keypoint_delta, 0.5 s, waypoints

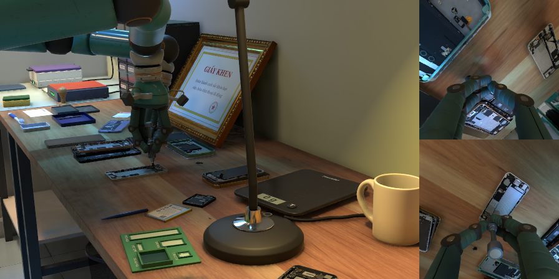R -135 325 1241, 1 100 0, -86 1 51, 4, tips 0 -10 145, 12 10 146, -12 12 146. L -161 357 1396, -20 95 -23, -34 -29 -90, 0, tips 0 6 145, 12 -4 146, -12 -3 146. Base. Camera 391, -1 25 97, 100 2 0

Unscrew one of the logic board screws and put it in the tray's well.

R500502500496500501504500497t500519490i500487494m500482492 L500500500t500498499i500502499m500502500 B500500500
